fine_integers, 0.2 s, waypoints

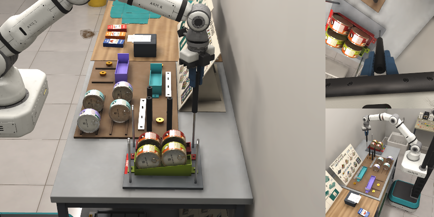R 729 -80 281, 0 -1 -100, 79 61 0, 19. Base. Camera 616 -1439 1044, 0 84 -54, 100 0 1
72859,-8002,28102,13802,28154,-71,1882,0,0,0

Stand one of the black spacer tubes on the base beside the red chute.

72886,-8001,27470,13807,28164,-68,1136,0,0,-1
